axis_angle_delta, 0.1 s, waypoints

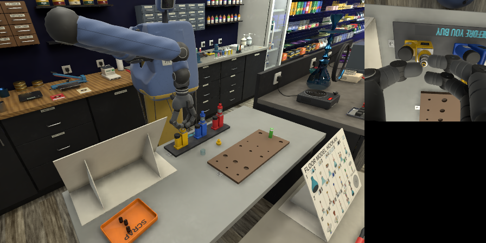R 580 -162 130, 0 0 -100, -22 98 0, 4, tips 0 -16 158, 15 12 160, -15 9 159. Base. Camera 1379 -537 640, -80 37 -48, 44 89 -5

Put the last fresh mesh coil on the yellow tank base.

position: 0.2 -0.1 -0.3; rotation: -0.12 -0.07 0.99 0.5; gripper: 0.2; thumb: 0.0 0.1 -0.1; index: 0.0 -0.2 -0.1; middle: 0.0 0.0 0.0
base: 0.0 0.0 0.0
